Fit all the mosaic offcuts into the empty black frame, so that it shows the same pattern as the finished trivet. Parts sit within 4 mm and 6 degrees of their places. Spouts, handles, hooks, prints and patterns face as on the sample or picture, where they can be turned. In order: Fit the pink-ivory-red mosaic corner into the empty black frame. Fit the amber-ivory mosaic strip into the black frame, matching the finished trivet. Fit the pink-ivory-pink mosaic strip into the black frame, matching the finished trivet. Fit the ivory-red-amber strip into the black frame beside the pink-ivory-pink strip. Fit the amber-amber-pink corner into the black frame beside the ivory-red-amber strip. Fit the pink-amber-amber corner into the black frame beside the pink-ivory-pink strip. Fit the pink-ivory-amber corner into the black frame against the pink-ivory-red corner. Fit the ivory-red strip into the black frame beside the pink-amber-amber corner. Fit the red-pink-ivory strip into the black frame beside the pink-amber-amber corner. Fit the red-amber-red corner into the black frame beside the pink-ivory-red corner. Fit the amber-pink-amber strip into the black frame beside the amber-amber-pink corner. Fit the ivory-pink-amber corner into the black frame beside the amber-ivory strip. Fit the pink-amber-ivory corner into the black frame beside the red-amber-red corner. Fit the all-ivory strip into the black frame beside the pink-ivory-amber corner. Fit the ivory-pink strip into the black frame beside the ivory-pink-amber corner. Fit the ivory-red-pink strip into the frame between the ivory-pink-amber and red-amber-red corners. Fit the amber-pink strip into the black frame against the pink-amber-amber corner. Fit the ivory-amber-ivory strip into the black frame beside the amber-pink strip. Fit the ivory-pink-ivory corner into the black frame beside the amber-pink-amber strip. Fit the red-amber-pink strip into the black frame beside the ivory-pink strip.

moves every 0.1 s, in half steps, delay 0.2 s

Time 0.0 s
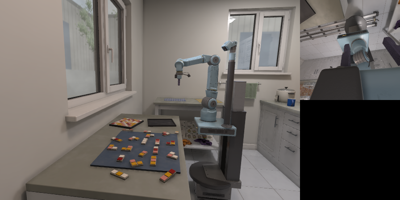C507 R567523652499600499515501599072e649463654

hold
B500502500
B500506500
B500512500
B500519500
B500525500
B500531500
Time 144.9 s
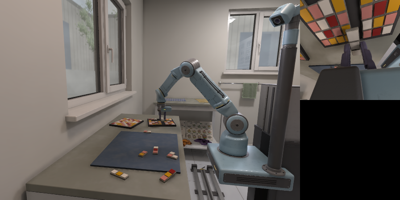C507 R518583562499600500600501502023e555488504

R502524506
R500514500
R499506498
hold
R500500500
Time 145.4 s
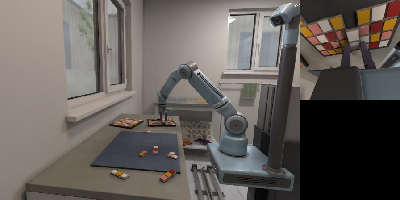C507 R520588567499600500600501503023e554491509

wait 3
R500500500
hold
hold
R500502500
R499504498
R501506497498498501500
R501506497
R500508500
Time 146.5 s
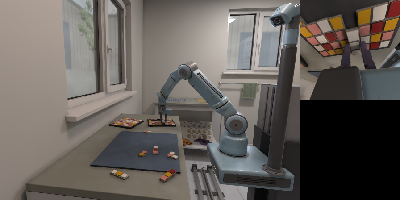C507 R519589567499600500600501503023e554491509

R500508500
R500508500
R500508500
R499506498
R499502496
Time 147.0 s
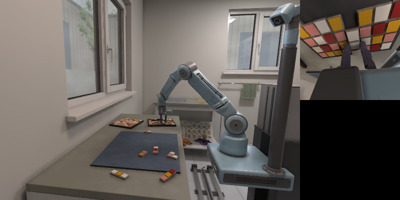C507 R519591567499600499600501504023e553492510

hold
hold
hold
R500500500500500500510
R500500500500500500505
hold
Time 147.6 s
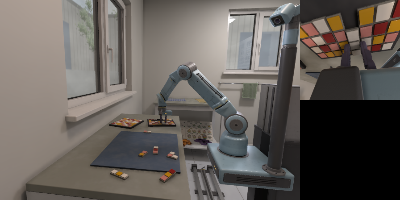C507 R519592566499600499600501504023e553492510

hold
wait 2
R498496501
R498492501
R499484498500500500504
R497472495500496500500
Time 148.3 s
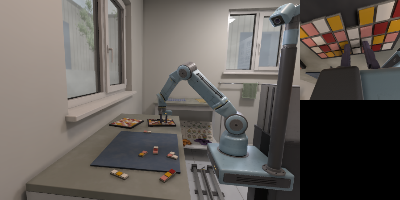C507 R519592566499600499600501504028e553492510

R489464483500486500500
R480466465500474500500
R466476444500460500500
R455488424500444500500
R446496411502434499500
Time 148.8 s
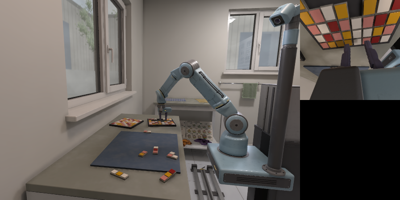C507 R517584562499600499599501514032e556488506

R443500406502428499500
R439500403500426500500
R441500402498426501500
R443500406500428500500
R444500407500430500500
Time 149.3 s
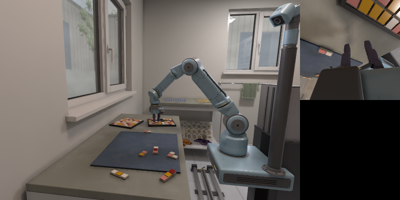C507 R503583538500600500573500569032e556485497

R451502417500438500500
R462504439498452501500
R475512459498468501500
R486524478501484502500e485512488
R493526490501494502500
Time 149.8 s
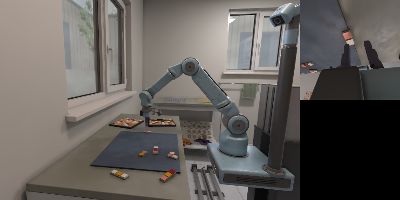C507 R490583515500600499521501598032e553487491

R498518497
R501510502
hold
hold
hold
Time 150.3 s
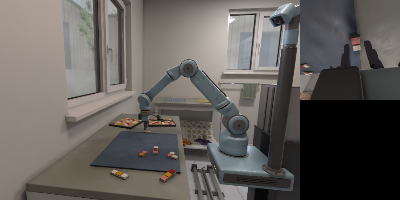C507 R488588512499600500513500599032e550489490

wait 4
R500502500
R500506500
R500512500
R501514502499502498500
R503514501
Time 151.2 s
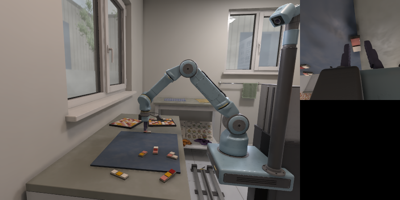C507 R488589512499600500514500599032e550489490

R500512500500500500500
R499508498
R499504498500500500487
hold
R500500500
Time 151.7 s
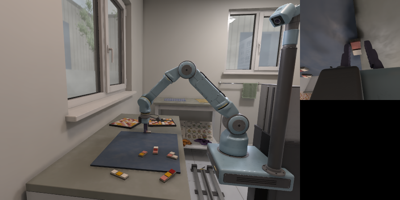C507 R488592512500600499514501599032e548491490

hold
hold
R500496500500500500494
R501490502
R502476503500502500500
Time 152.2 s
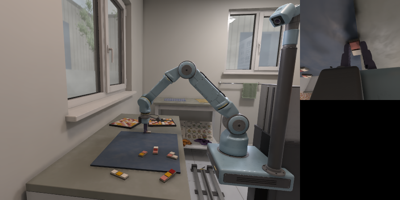C507 R488592512500600499514501599024e548491490

R503464508500508500500
R509462521500520500500
R514468536500534500500
R519478555500552500500
R527492566500566500500
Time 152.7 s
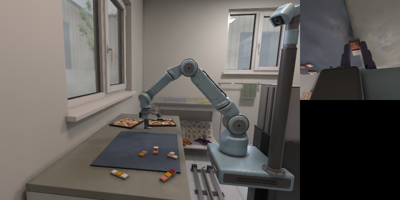C507 R489585516499600499525501597023e551488490

R530500576500574500500
R531500580500578500500
R531500580502578499500
R531500580501578497500
R533500579500578500500
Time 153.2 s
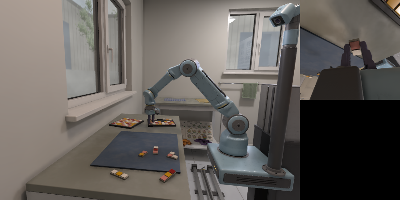C507 R496583535499600500579501562023e552488494

R531502580500578500500
R531500580500578500500
R530500578500578500500
R533500579500576500500
R534500581500578500500
